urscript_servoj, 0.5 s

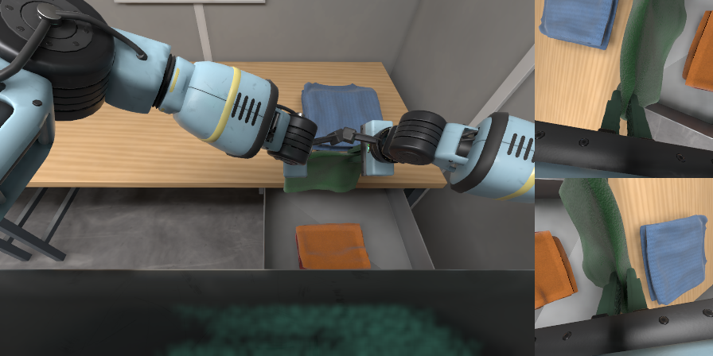R joints 76 52 -83 112 46 -61 -25, 515 -213 977, 57 17 -81, 82 0 57, 10. L joints 110 -3 -126 88 61 -49 18, 513 -75 974, 56 -16 -81, -82 0 -57, 10. Torso joints 516. Base. Head 0 52. Camera 89 0 1434, 62 0 -79, 0 -100 0
servoj([1.3295, 0.9116, -1.4485, 1.9576, 0.8072, -1.0575, -0.4348]) # right
rq_move(232) # right
servoj([1.9268, -0.0564, -2.1969, 1.5426, 1.0665, -0.8509, 0.3222]) # left
rq_move(232) # left
set_torso([0.516])
set_base([0.000, 0.000, 0.0000])
set_head([0.0001, 0.9076])

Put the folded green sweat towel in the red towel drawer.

servoj([1.2276, 0.9808, -1.4691, 2.0043, 0.6386, -0.9672, -0.3687]) # right
rq_move(241) # right
servoj([1.8170, -0.1054, -2.1885, 1.5333, 0.8852, -0.9342, 0.4402]) # left
rq_move(239) # left
